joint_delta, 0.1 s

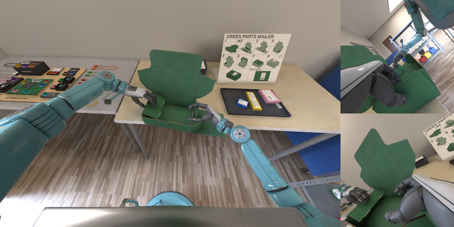R joints 10 26 -15 106 77 -30 26, 504 -103 880, 15 96 -26, 99 -14 6, 54, tips 15 13 124, 21 82 125, 6 83 125. L joints 73 30 -71 54 134 -71 -91, 559 111 874, -4 -44 -89, 9 89 -45, 39, tips 15 -20 125, 21 -74 125, 4 -74 125. Torso joints 269. Base. Head 0 52. Camera 158 0 1317, 62 0 -79, 0 -100 0

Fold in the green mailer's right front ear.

R508488508523396445686502t500499500i500501500m498500500 L476492533466534473461498t500497499i500501500m500500500 B500500500
